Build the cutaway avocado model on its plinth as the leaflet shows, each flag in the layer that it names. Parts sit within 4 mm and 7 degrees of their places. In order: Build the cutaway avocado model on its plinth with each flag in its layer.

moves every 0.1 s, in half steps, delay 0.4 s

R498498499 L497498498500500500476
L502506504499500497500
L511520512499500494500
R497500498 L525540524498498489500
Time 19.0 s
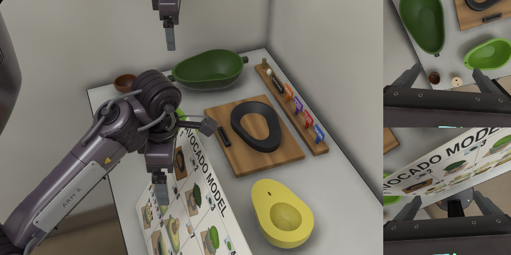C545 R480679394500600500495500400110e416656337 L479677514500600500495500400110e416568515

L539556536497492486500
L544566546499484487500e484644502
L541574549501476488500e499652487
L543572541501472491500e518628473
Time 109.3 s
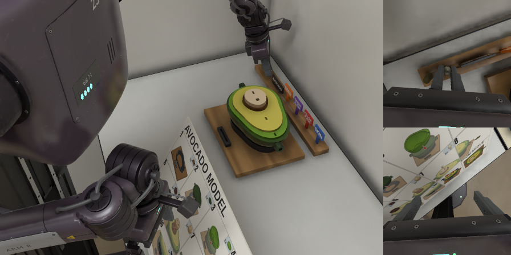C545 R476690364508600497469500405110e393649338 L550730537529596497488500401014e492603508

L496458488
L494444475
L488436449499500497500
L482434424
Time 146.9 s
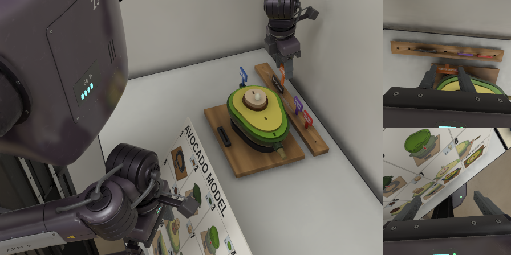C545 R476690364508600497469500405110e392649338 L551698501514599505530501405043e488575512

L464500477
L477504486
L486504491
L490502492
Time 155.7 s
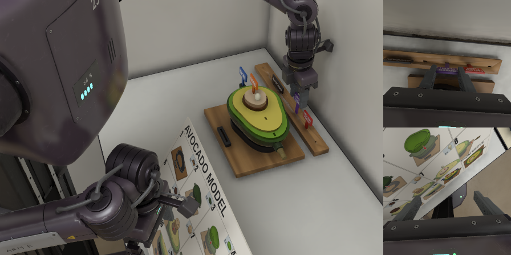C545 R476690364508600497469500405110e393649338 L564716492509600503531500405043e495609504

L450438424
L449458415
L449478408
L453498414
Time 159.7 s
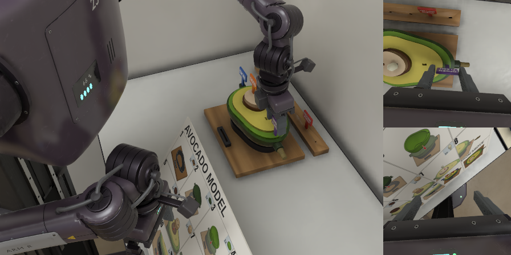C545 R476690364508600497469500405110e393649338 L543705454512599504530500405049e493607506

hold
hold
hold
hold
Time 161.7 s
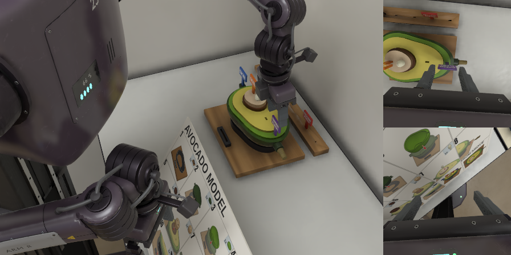C545 R475690364508600497469500405110e393649338 L545698455512599504530500405049e493604507

L559536556
L551530554
L540520543
L525510532
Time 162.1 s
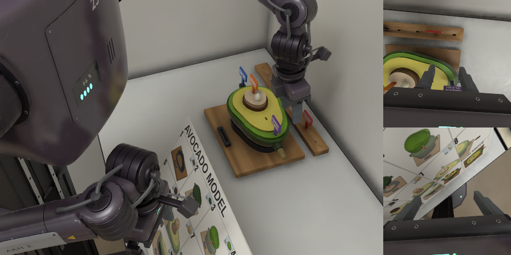C545 R476690364508600497469500405110e393649338 L558707467512599504530500405049e495609505

L514504520
L506502508
L501500503
hold
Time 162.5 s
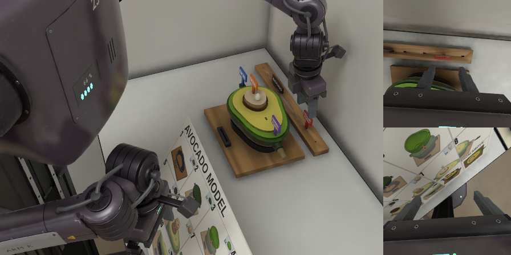C545 R476690364508600497469500405110e393649338 L567712476512599504530500405049e497612502

hold
L497508501500498500500e505500498
L497518501
L498524499
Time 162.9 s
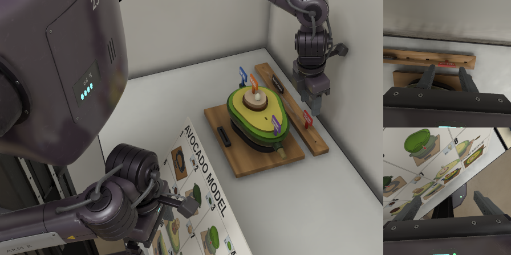C545 R476690364508600497469500405110e393649338 L569713478513599504530500405049e498613501

L499526497
L496522499
L498514499501500498460
L496508499501500498460
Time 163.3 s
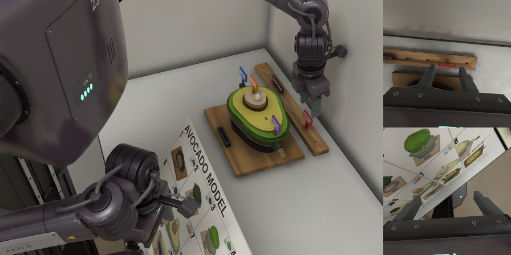C545 R476690364508600497469500405110e393649338 L569716478512599504531500405049e499614500

L496504499500500500460
hold
L499498497500500500460
L499498497500500500490
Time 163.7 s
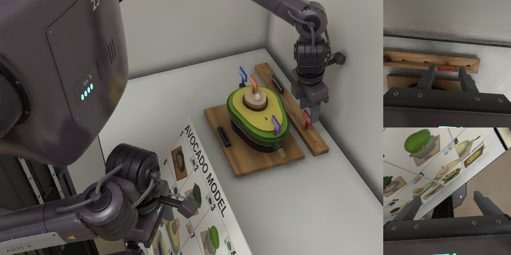C545 R476690364508600497469500405110e393649338 L569720478513599504531500405049e499616499

L499498497500500500490
L498498499498500499490
hold
L498498499501500498500
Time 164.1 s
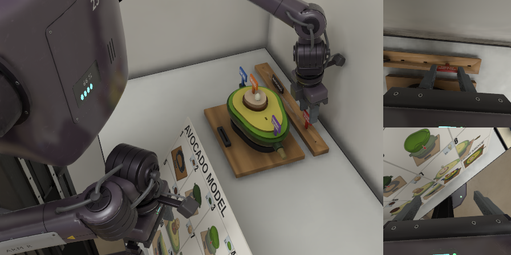C545 R476690364508600497469500405110e393649338 L569721478512599504531500405043e499616499

hold
hold
hold
L498488499
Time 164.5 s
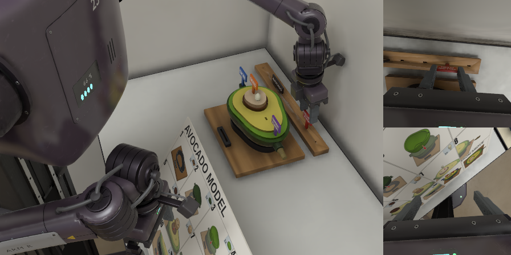C545 R476690364508600497469500405110e393649338 L569721478513599504531500405043e499616499

L498480499
L498476499
L496472499
L493456496
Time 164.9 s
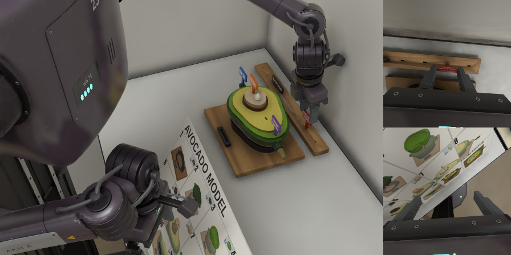C545 R476690364508600497469500405110e393649338 L569720478513599504531500405043e498616499

L486436493
L468418489
L448412480
L429422473
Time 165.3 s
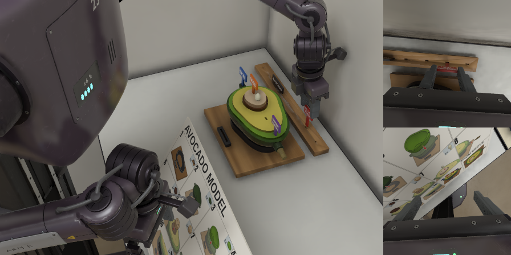C545 R476690364508600497469500405110e393649338 L569712478513599504531500405043e498612501

L416440469
L412466467499500502500
L417488469
L438504478
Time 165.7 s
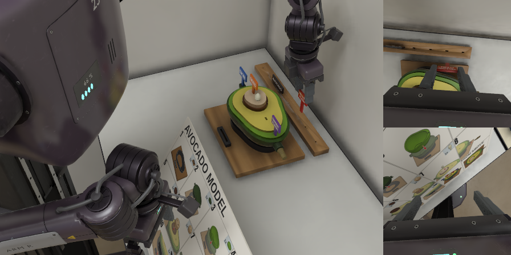C545 R475690364508600497469500405110e392649338 L556694473514599504531500405043e493598509

L460510486
L477510492
L487506495
L492502497
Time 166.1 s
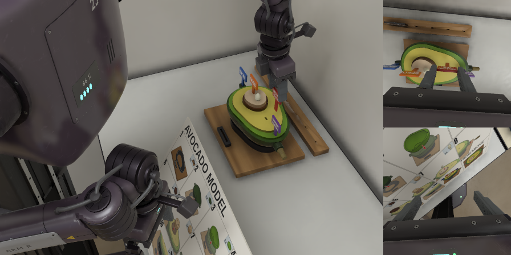C545 R475690364508600497469500405110e393649338 L541692468513599504531500405043e490585512

L494500498
L494500498
hold
hold
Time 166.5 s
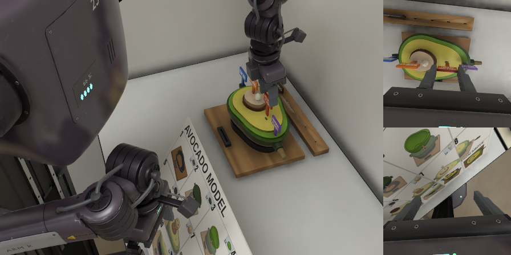C545 R476690364508600497469500405110e393649338 L539694467513599504531500405043e489585512

hold
L498502499502502501500
L500504500504502499500
L501506498504500499500
L498510499
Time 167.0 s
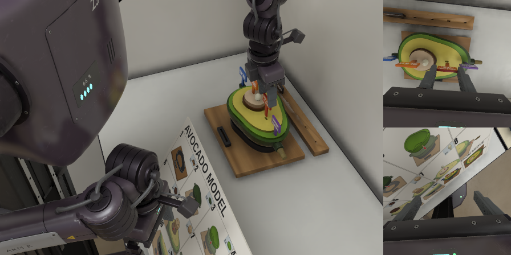C545 R476690364508600497469500405110e393649338 L538694467513599504531500405043e489585512

L498510499
L496508499
L496506499
L498504499
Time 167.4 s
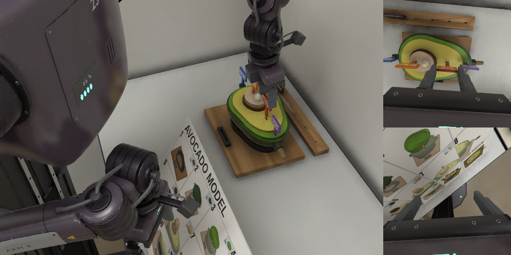C545 R476690364508600497469500405110e393649338 L539696467513599506530502405043e490588512

L498502499
hold
hold
hold
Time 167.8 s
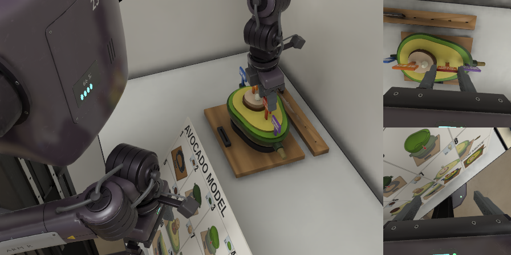C545 R476690364508600497469500405110e393649338 L539698467513599506531502405043e490590512

L496506499
L496512499
L499508497
L499502497500500500510
L499500497500500500505
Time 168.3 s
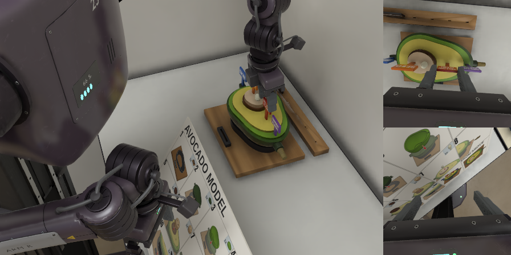C545 R476690364508600497469500405110e393649338 L539698467513599506531502405043e490590512

L498500499
hold
hold
hold
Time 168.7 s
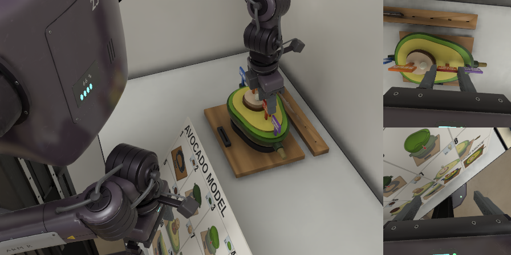C545 R475690364508600497469500405110e393649338 L539700467512599507530503405043e490591511

hold
hold
hold
hold
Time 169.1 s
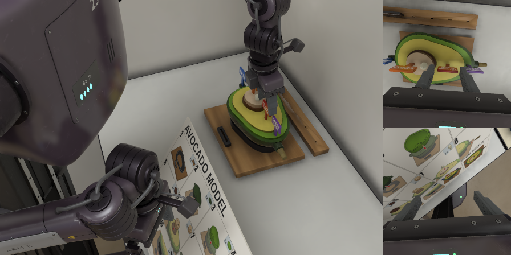C545 R476690364508600497469500405110e393649338 L539700467512599506531502405048e490591511

hold
hold
hold
hold
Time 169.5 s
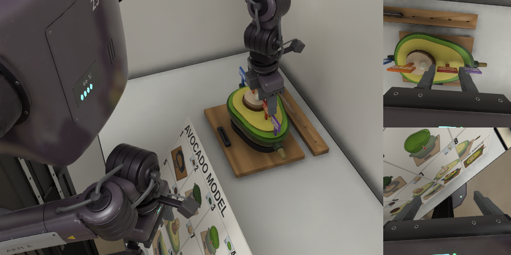C545 R476690364508600497469500405110e393649338 L539700467512599506530502405048e490591511

hold
hold
hold
hold
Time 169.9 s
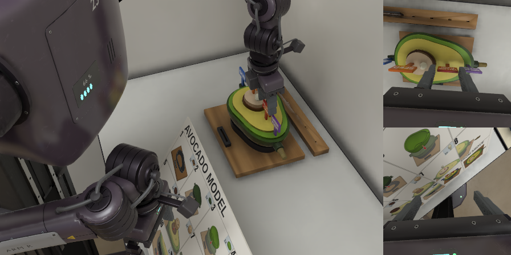C545 R476690364508600497469500405110e393649338 L539700467512599506530502405048e490591511

hold
hold
hold
hold
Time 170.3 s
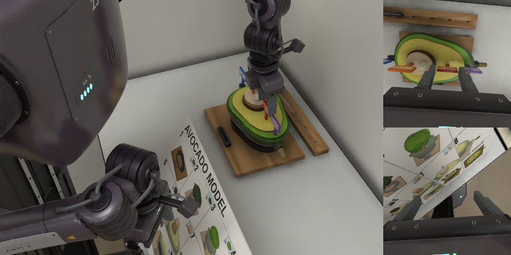C545 R476690364508600497469500405110e393649338 L539700467512599506530502405048e490591511

hold
hold
hold
hold
